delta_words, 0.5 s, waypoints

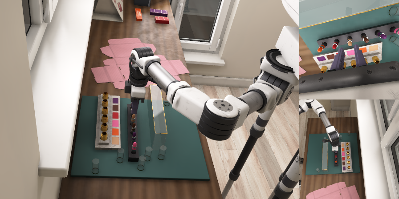R 50 805 928, -2 100 0, 7 0 -100, 26. Base. Camera 1723, 8 63 77, 99 -13 0

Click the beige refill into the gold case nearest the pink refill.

R right 1 down 53 near 3 tipaway 0 B500500500
